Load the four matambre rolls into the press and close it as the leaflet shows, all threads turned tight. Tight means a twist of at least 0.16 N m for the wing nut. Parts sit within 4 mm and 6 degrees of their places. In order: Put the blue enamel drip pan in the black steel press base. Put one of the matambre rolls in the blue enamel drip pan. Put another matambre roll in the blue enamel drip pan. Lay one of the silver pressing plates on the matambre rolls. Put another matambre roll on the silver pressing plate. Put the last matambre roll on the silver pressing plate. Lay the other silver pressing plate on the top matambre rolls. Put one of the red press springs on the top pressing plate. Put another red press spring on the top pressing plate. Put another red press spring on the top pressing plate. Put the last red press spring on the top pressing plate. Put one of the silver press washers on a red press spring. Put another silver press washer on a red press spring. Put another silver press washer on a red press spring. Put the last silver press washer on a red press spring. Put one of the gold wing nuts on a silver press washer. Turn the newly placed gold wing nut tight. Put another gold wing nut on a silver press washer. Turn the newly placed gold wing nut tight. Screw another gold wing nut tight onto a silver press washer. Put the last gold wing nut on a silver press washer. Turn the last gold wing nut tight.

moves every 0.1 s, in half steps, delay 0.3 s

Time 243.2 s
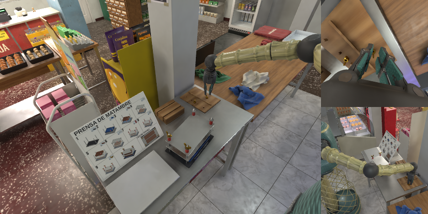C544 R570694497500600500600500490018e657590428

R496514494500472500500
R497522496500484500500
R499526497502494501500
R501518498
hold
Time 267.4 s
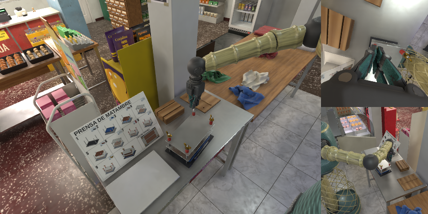C544 R536660428500600500571500430003e653572429

R501502498
R501504498
R499506497
R499508497
R499508497
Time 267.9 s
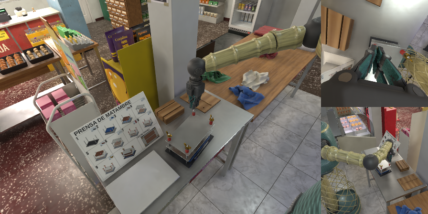C544 R536660428500600500571500430003e653573429

R500508500
R500512500
R500500500
hold
hold
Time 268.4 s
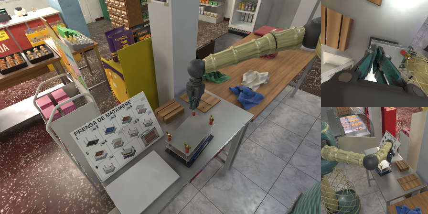C544 R536661427500600500571500430003e653573429

hold
hold
hold
R497502501
hold
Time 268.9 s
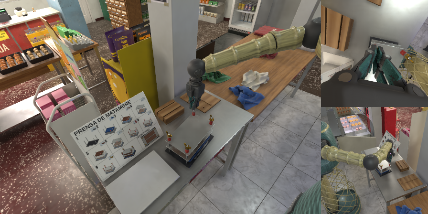C544 R536661427500600500571500430003e653573429

hold
hold
hold
R498502499
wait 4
R500502500
R502502501
hold
hold
hold
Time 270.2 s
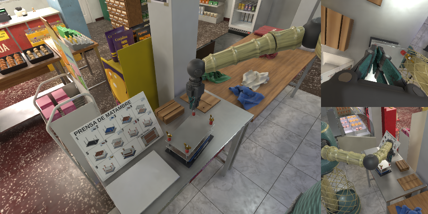C544 R536661428500600500571500430003e653573429

R501502498
hold
hold
hold
hold
R499500497
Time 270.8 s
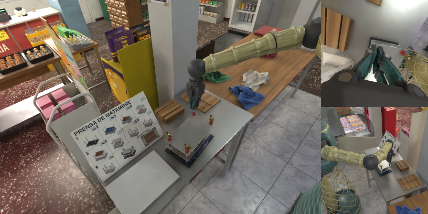C544 R537661428500600500571500430003e653573429

R499502497
R499506497
R499508497
R499510497
R499508497
R499508497
R499498497
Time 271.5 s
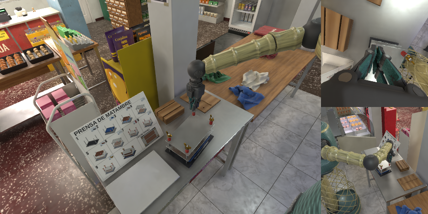C544 R537663428500600500571500430003e653574429

hold
hold
hold
hold
hold
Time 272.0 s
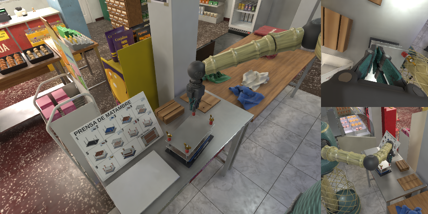C544 R537664428500600500571500430003e653574429

R499498497500500500510
R497498496500500500503
R500498500
R522498523
R548496547
R557502525
R550512481
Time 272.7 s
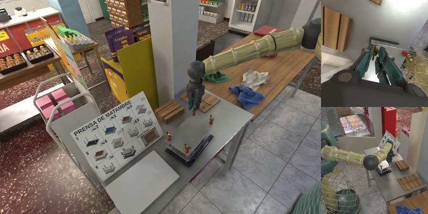C544 R537664428500600500571500430016e655574429

R512512446
R466504431501500498492e463502506
R429502432e425502511
R414502445e411498511
R416498493e413502507
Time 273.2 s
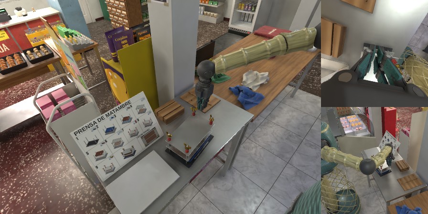C544 R546665426499600500571501429005e660574428

R428500549
R473500576
R527502574
R568500566
R584498551
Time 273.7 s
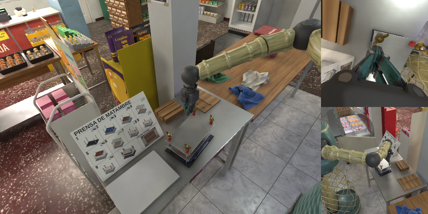C544 R526665425501600500571500429000e643574429

R580498505e583506491
R570500450
R526500423
R474498424
R432498431
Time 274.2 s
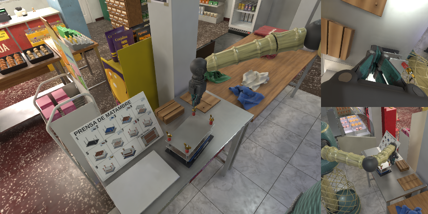C544 R544666435500600500571500429000e662575428

R415500443e414500510
R415500490e418506507
R429500547
R474500574
R526502576
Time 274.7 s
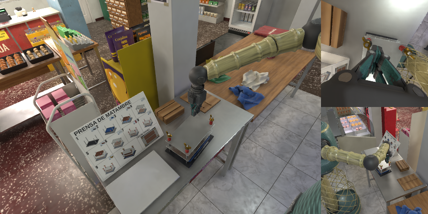C544 R533666418500600500571500429000e646575429

R567500567
R585498554
R581498503e583506491
R570500450
R526500423
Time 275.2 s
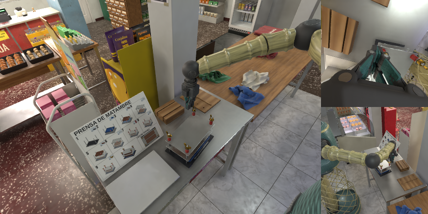C544 R536666436500600500571500429000e654574429

R475498422
R432498431
R415500446e414500510
R419500492e422506508
R429500547e433506504
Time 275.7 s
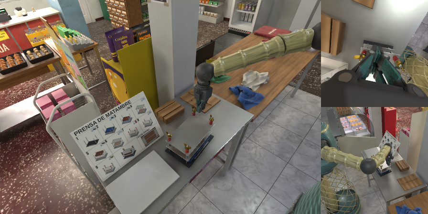C544 R542666423500600500571501429000e655574429

R472500573e475502501
R525500575e530502499
R567498567e564504497
R586498555e584506493
R581500503e579504491
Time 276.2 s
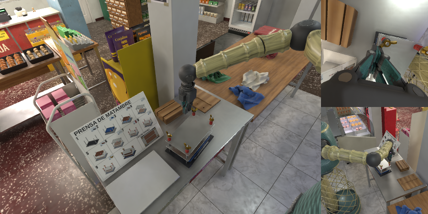C544 R527666429501600500571499429000e645575429

R568500449
R526500423
R475498422
R434498431
R417500447e419502510
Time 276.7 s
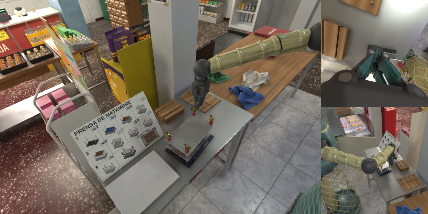C544 R547666431500600500571500429000e662575428

R419500492
R429500542
R470500528
R519500476500500500540
R532498463500500500540
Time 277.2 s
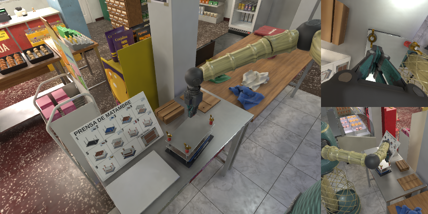C544 R529666420501600500571500429000e643575429

R519496480501500503540
R502500496500500500528
hold
hold
R504498500
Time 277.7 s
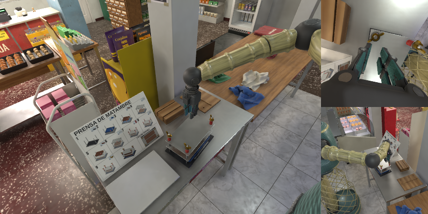C544 R531666418500600500571500429042e646574429

R524498523
R544502554e551508497
R539504551500500500500
R515504528
R495502509
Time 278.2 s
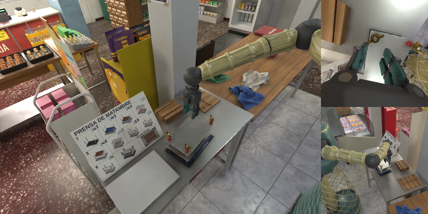C544 R533666422500600500571500430042e651575429

hold
hold
R501498498500500500460
R504500500500500500460
R502500501500500500460
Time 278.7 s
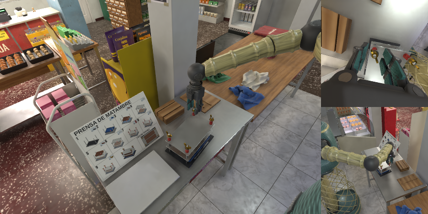C544 R536667428500600500571500430042e652575429

R496500498500500500473
hold
R498498499
R498498499500502500500
R498498499500520500500
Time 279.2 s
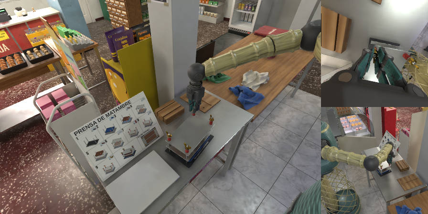C544 R537667428500600500571500430011e652575429

R498498499500540500500
R498498499500534500500
R498498499500516500500
hold
hold
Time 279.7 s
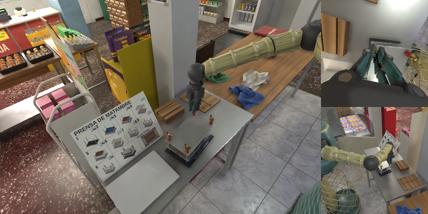C544 R537667428500600500558500419011e652575429

R498498499500502500517
hold
hold
hold
R501490498
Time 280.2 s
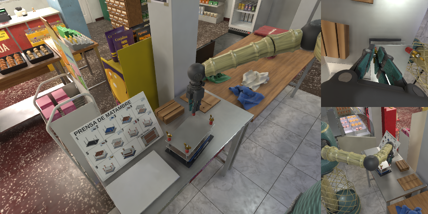C544 R536667428500600500555500416025e652575429

R501468498
R505444496500500500540
R513428488500500500540e525476495
R532428476501500498540e542478492
R560444461501500498531e564484488
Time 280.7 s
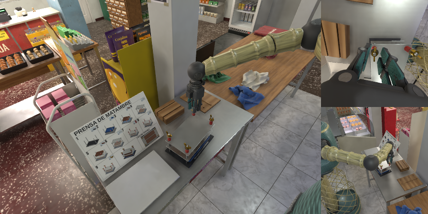C544 R537662428500600500555500416028e654572428

R581462447
R588470441
R591472441
R589474440
R589472440498500499500
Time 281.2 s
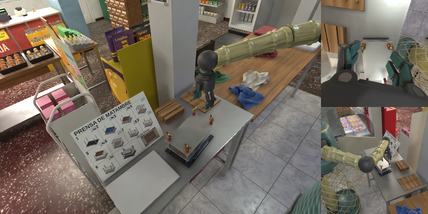C544 R552647418500600501555500416080e673568424

R589472440e590516465
R584474444e586520463
R567482456
R545488469
R519494485
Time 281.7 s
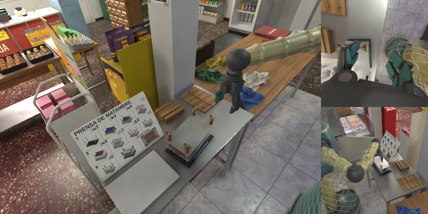C544 R576639402500600501555501416080e698570415

hold
hold
hold
hold
hold
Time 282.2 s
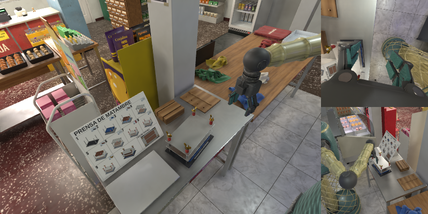C544 R584637397500600500555500416080e704572412

hold
R498500499
hold
hold
hold
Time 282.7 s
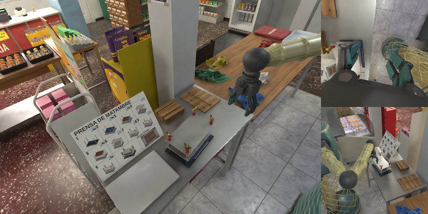C544 R584637397500600500554500416080e704572412

hold
hold
hold
hold
hold
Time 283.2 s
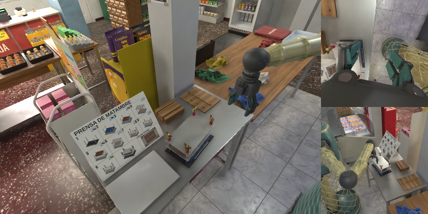C544 R584637397500600500554500416080e704572412

hold
hold
hold
hold
hold
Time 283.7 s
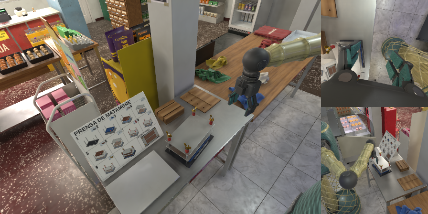C544 R584637397500600500554500416080e704572412

done
